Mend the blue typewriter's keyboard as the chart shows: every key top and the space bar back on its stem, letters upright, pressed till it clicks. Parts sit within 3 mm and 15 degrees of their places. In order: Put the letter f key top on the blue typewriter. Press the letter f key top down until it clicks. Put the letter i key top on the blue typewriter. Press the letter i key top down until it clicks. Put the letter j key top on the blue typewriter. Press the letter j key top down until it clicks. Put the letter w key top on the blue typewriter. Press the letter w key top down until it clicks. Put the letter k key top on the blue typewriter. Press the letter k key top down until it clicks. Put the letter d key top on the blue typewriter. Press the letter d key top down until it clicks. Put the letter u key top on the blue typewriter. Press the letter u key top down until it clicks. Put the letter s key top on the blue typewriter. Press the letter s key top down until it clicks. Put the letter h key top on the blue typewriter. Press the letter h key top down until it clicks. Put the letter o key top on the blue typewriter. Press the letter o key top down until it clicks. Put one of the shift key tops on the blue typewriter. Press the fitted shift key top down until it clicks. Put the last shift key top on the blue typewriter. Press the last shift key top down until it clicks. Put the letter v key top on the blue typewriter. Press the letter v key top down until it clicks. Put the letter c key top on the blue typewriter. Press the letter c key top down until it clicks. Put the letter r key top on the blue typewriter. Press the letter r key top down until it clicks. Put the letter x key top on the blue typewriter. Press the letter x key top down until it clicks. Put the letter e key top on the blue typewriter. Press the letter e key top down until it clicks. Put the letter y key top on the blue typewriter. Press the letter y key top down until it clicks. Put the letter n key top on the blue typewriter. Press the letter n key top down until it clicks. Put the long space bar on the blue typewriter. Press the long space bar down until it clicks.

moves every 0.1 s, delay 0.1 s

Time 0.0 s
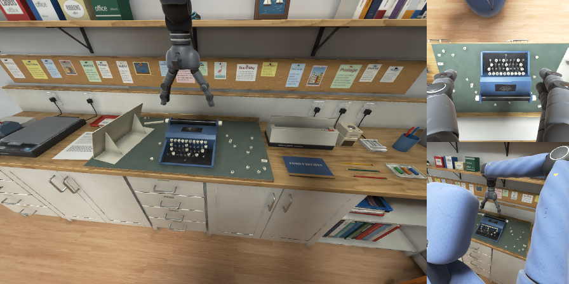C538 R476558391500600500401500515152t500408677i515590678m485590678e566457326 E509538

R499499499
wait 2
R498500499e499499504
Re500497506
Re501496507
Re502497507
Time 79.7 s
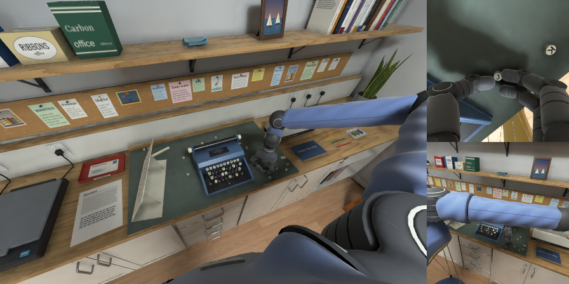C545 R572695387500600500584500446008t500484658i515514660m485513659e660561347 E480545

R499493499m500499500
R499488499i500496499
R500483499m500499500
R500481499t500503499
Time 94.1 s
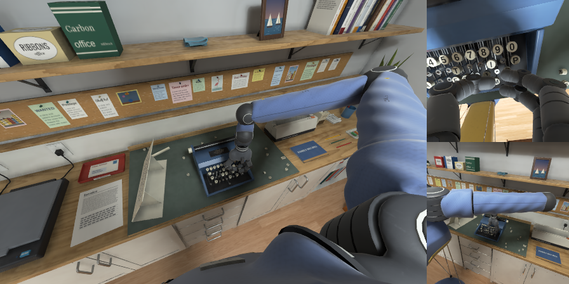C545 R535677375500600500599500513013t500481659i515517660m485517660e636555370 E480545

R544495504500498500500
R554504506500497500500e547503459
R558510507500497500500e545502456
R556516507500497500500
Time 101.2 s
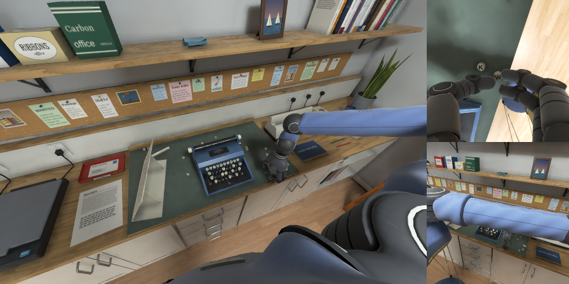C545 R580687372500600500553500415007t500484658i515514661m485513659e671560332 E480545

R500495499
hold
hold
R484494499500490500500e492497513
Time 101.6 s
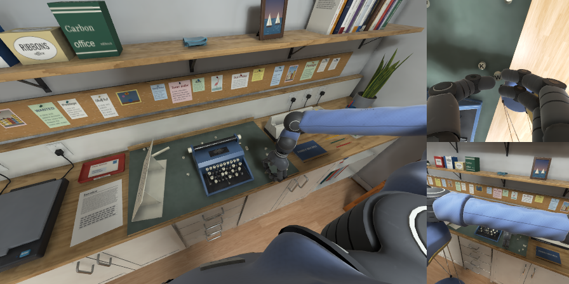C545 R581686372500600500553500415007t500484659i515514661m485512659e671560331 E480545

R468489498500478500500e482494527
R450485499500466499500
R441483498500460499500
R436482497500456500500
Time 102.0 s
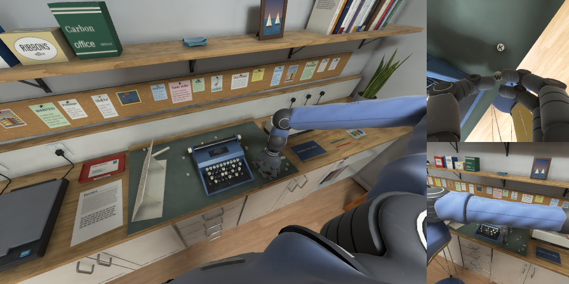C545 R566682372500600500579500439007t500484659i515514661m485512659e664558342 E480545

R436482497500455500500e453493550
R436483497500455500500e448490549
R434485497500458501500e444490547
R434489497500472501500e441493544
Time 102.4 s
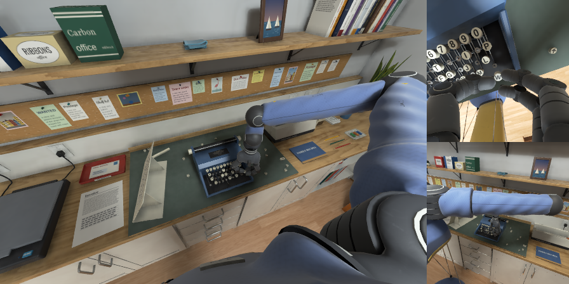C545 R536678370500600500600500507007t500484659i515514661m485512659e636557370 E480545

R435491497500487500500e440497539
R437491498500496500500e441497535
R442495497e443498529
R450499498e449488522
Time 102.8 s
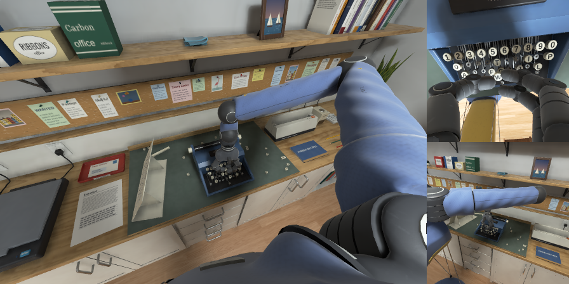C545 R513673370501600500598499519007t500484659i515514661m485512659e616554382 E480545

R463507497e460489516
R480509498500500501500
R491511499
R499510499
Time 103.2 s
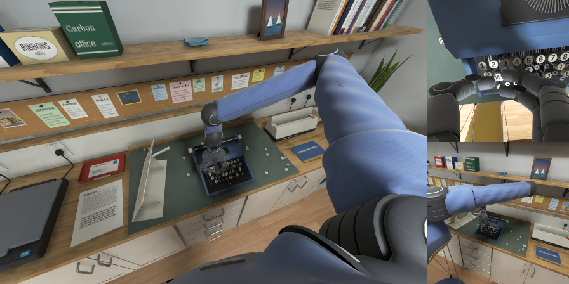C545 R501676369501600500598499519007t500484659i515514661m485512659e597549390 E480545

hold
hold
R499502499
R500504499
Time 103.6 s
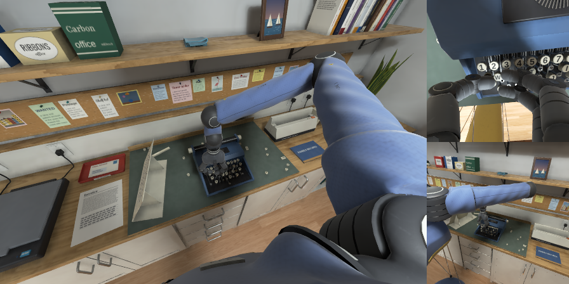C545 R500678369500600500598500519007t500484659i515514660m485512659e596551391 E480545

R500504500
Rt500502499i500497499m500500501
hold
hold
Rt500501499i500498499m500500499
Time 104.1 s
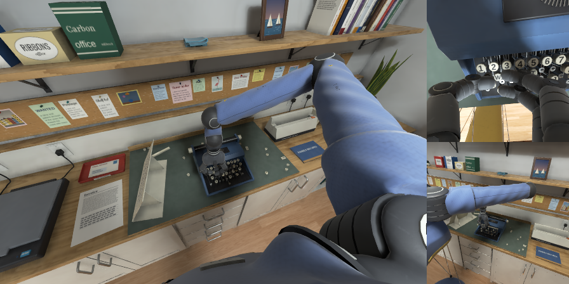C545 R500679369500600500598500519007t500484659i515514660m485512660e596552391 E480545

Rt500499500i500499500m500500499
Rt500498500i500502500m500502499
Rt500497500i500503500m500503500
Rt500495500i500505500m500505500
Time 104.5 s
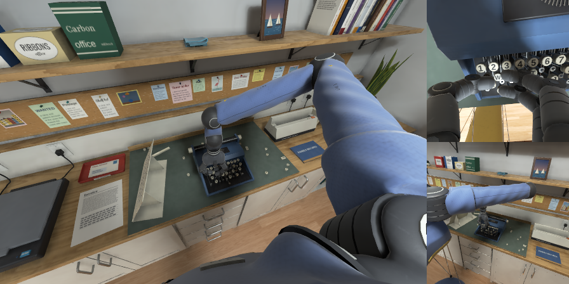C545 R500679369500600500598500519009t500483658i515515660m485513659e596552390 E480545

Rt500494501i500506501m500506501
Rt500495501i500506500
Rt500496501
Ri500502500m500502501
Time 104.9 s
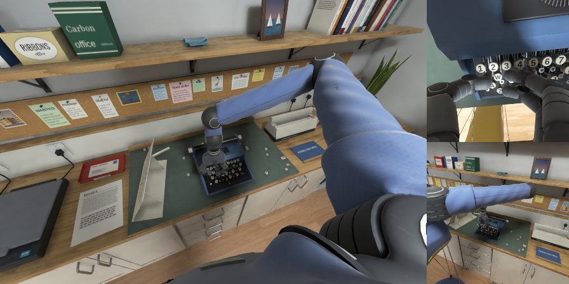C545 R500679369500600500598500519019t500478658i515521660m485519659e597552390 E480545

Ri500499500
R497497496499500503500
R492493493499500508500t500499501
R491491491499500510500t500501501
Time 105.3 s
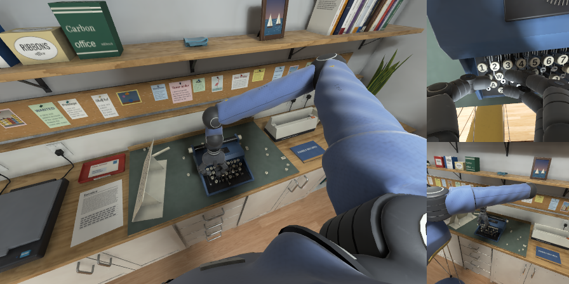C545 R499678368495600499598505519021t500476659i515520660m485520660e601553389 E480545

R492494492499500508500t500502500
R494500495499500505500
R496507497499500503500
R498510499
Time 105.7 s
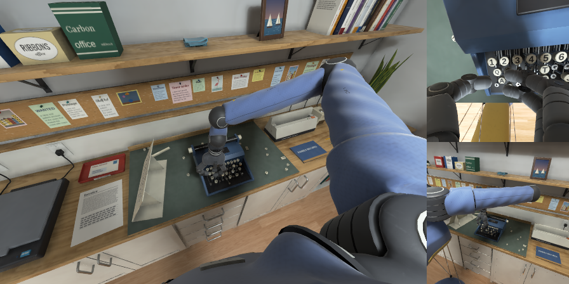C545 R496678366487599498597513519019t500478659i515520660m485520660e606556387 E480545

R499508499
hold
R498505498i500502504
Ri500502505
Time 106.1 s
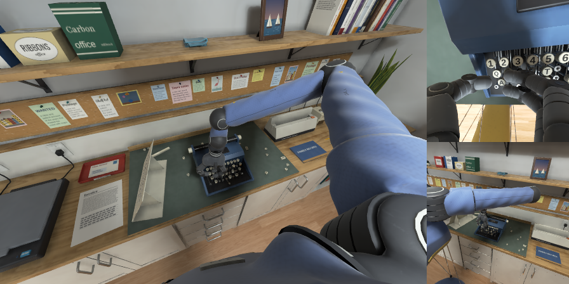C545 R496679367487599498597513519019t500478659i515519657m485520660e606557387 E480545

Ri500503506
hold
R498501498i500503507
R498495498i500504507e504496499
R498489498499500497500i500504507
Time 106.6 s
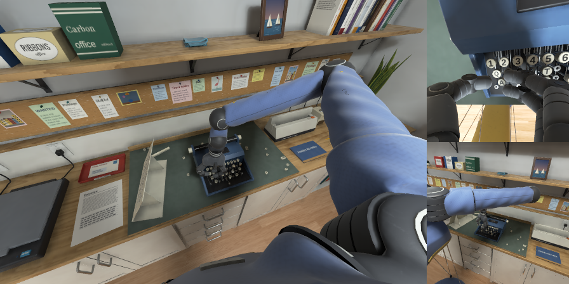C545 R496679367487599498597513519019t500478659i515519658m485520660e605556387 E480545

R498486498501500492500
R505485500502500490500i500501500
R519489501501500491500i500498497
R537493504501500494500i500498496
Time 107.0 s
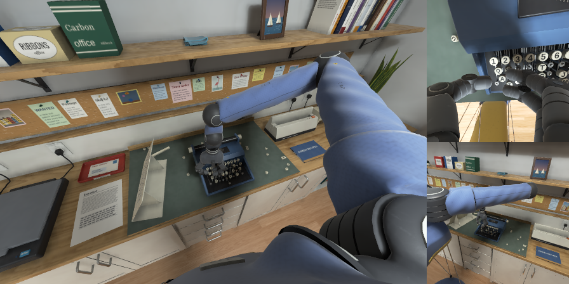C545 R497674366495600500598505519020t500478659i515523664m485520660e598550390 E480545

R552498507i500498497e549498480
R561502509e564500471
R562503509500502500500e568502465
R561503509500513500500e568506460
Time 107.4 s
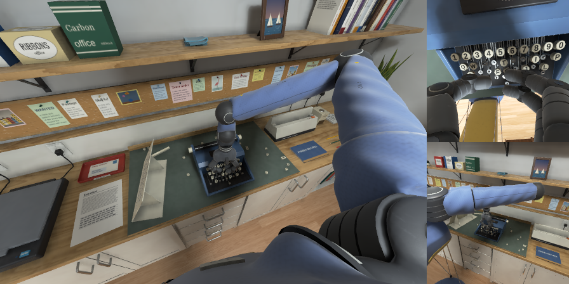C545 R520673370500600500598500518019t500478659i515520660m485520660e622548379 E480545

R561503509500531499500e563507458
R561505509500544499500e559510455
R562505509500550499500e558510451
R561508508500550499500e552510451
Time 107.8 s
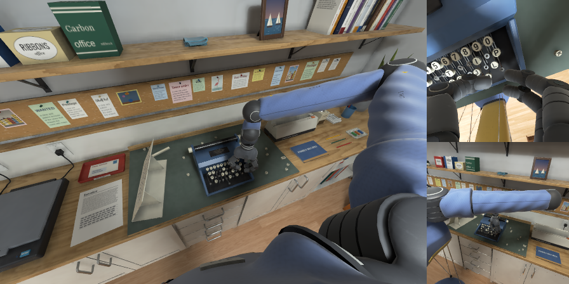C545 R542675374500600500598500480019t500478659i515520660m485520660e642550365 E480545

R559511508500548499500e545509453
R553514508500544499500e537509457
R545512507501538499500
R533511505501528499500
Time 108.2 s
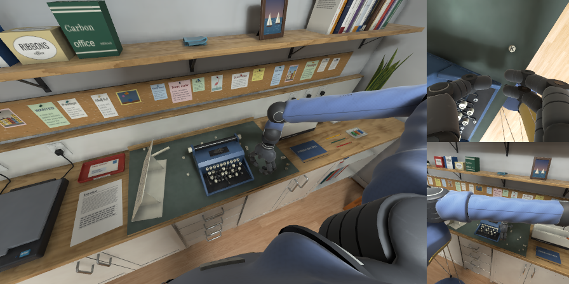C545 R567680378499600499562500422019t500478659i515520660m485520660e661554346 E480545

R521510502500518499500
R511506501500510499500
R504502500
R500499499501501500500
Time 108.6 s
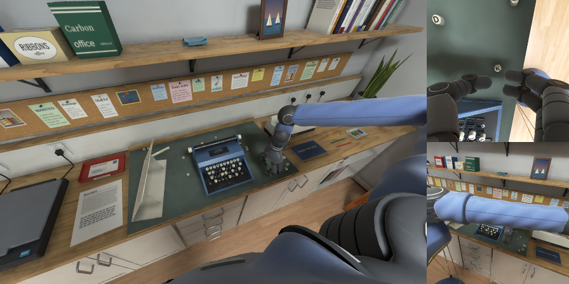C545 R577684380500600499535499406019t500478659i515520660m485520660e666556339 E480545

hold
hold
R499508499500497500500
R499518499500496500500
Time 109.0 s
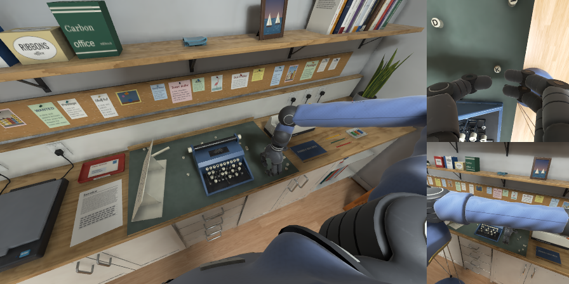C545 R577685380500600500535500406019t500478659i515520660m485520660e666557339 E480545

R499521499500497500500
R499517499
R499512498
R500507498
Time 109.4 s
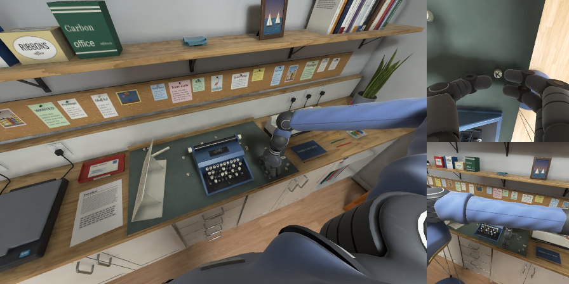C545 R577693380500600500538500408019t500478659i515520660m485520660e665559341 E480545

R500503499
hold
R499498499
hold
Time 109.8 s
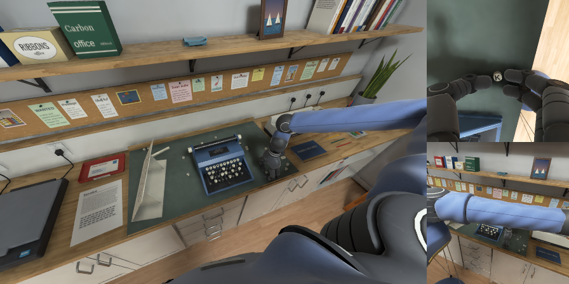C545 R578695380500600500538500408019t500478659i515520660m485520660e665559341 E480545

Rt500504500i500495500m500496500
R499498499t500505500m500495500
Ri500495500m500495500
Rt500504500i500497500m500496500
Rt500500499i500498499m500499499
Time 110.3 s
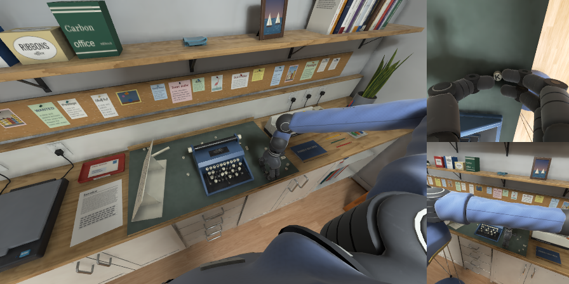C545 R577695380500600500538500408010t500483659i515515660m485515660e665559341 E480545

Rt500501500i500499500m500499500
Rt500500499i500498499m500499499
Rt500502499i500497499m500497499
hold
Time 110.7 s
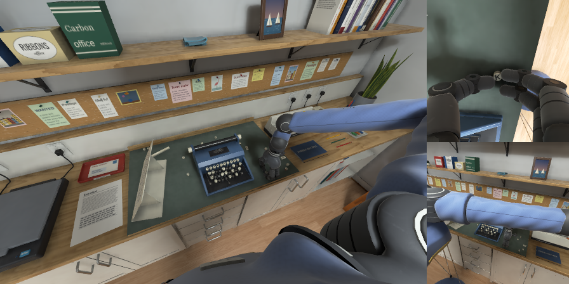C545 R577695380500600500538500408008t500483658i515514660m485513659e665559341 E480545

hold
R499498499t500503499
R499495499i500496499
R499491499m500499500
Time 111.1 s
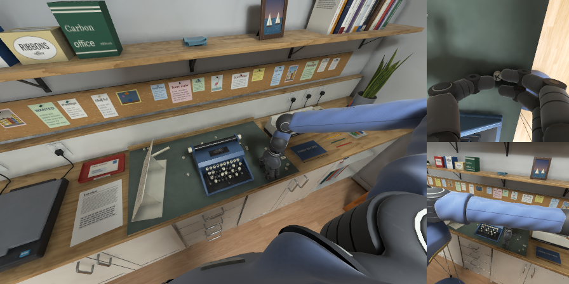C545 R577695380500600500538500408007t500484658i515514660m485512659e665559341 E480545

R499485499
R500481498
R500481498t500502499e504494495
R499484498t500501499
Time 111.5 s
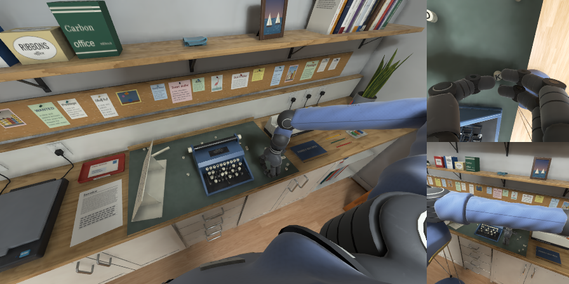C545 R577688380500600500538500408006t500484659i515514661m485511659e666557339 E480545

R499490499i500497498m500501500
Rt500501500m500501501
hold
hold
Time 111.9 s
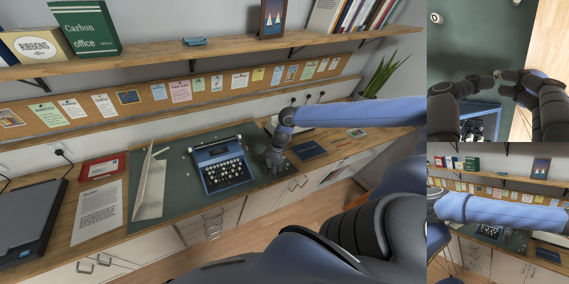C545 R577686380500600500538500408007t500483659i515514660m485512659e667556339 E480545

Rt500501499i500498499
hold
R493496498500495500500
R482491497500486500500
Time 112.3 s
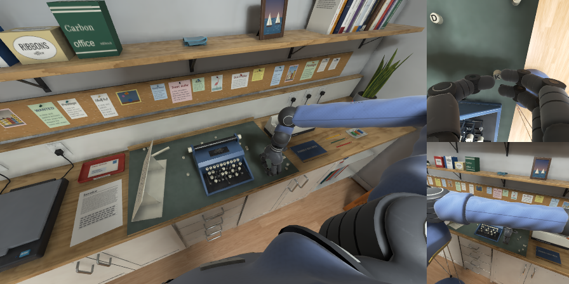C545 R576685380500600500541500409007t500483659i515514660m485512660e666556339 E480545

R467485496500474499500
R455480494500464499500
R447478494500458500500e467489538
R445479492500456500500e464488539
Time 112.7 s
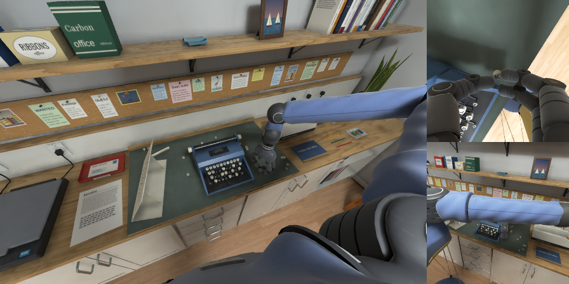C545 R563679378500600500572500431007t500483659i515514660m485512660e659555348 E480545

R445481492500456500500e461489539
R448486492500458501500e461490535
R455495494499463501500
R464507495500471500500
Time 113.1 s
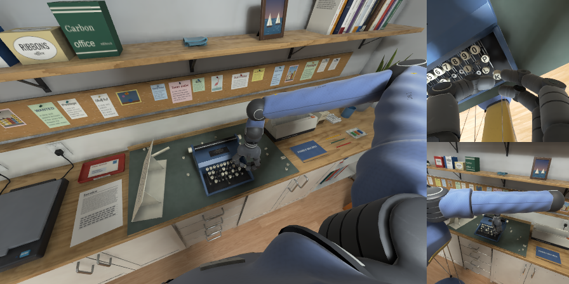C545 R539674375500600500600500493007t500483659i515514660m485512660e638549368 E480545

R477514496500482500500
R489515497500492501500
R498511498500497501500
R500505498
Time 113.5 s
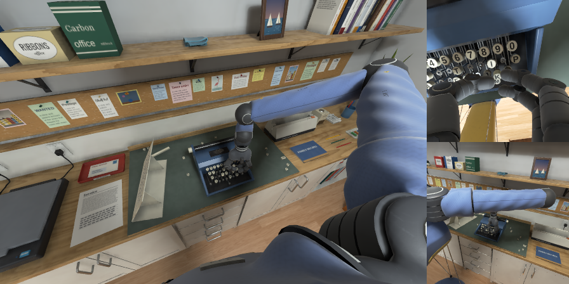C545 R533680374500600500599500511007t500483659i515514660m485512660e631552373 E480545

hold
hold
hold
R500500499
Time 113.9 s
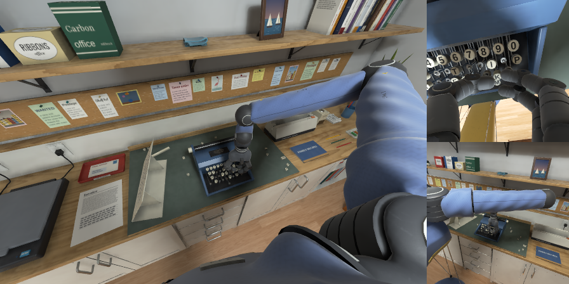C545 R533680375500600500599500511007t500483659i515514660m485512660e631553373 E480545

R500502499
hold
hold
hold
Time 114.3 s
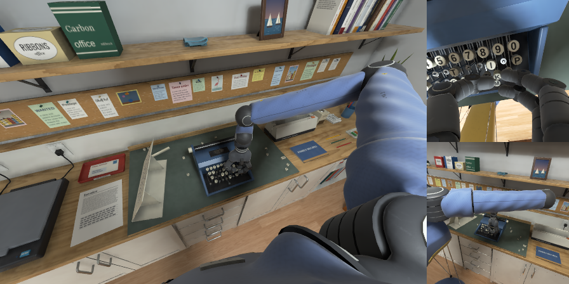C545 R533681375500600500599500511007t500483659i515514660m485512660e631553373 E480545

hold
R500498498
R500499498
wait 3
R499500499
hold
hold
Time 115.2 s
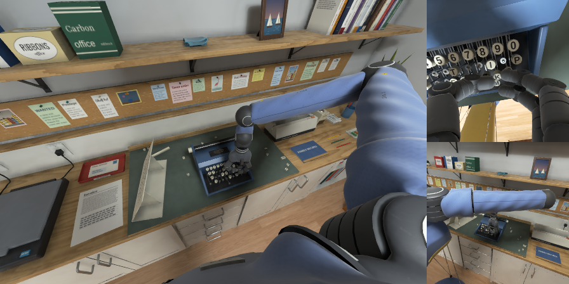C545 R533681375500600500599500511007t500483659i515514660m485512660e631553373 E480545

R499500500t500502499
hold
R499500500
hold
hold
